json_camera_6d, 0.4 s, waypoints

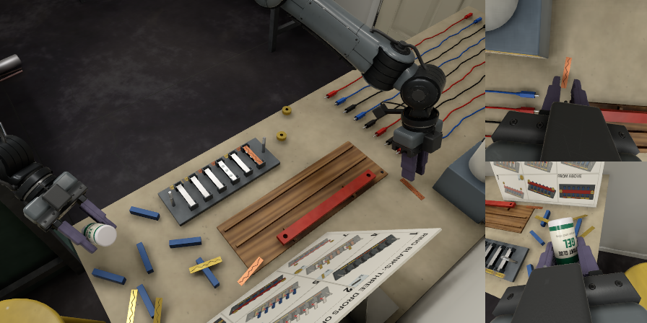R -259 136 650, 73 67 16, -52 68 -51, 38. L 386 22 812, 18 80 57, -84 43 -33, 22. Base. Camera 710, 0 -60 -80
{"right": {"position": [-0.259, 0.136, 0.650], "rotation": [0.449, -0.291, -0.845, -0.519, 0.684, -0.512], "gripper": 0.038}, "left": {"position": [0.386, 0.022, 0.812], "rotation": [0.505, 0.425, -0.751, -0.843, 0.428, -0.325], "gripper": 0.022}, "base": [0.000, 0.000, 0.000]}

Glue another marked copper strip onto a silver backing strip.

{"right": {"position": [-0.259, 0.136, 0.650], "rotation": [0.449, -0.291, -0.845, -0.519, 0.684, -0.512], "gripper": 0.031}, "left": {"position": [0.393, 0.051, 0.832], "rotation": [0.505, 0.424, -0.752, -0.843, 0.429, -0.324], "gripper": 0.022}, "base": [0.000, 0.000, 0.000]}
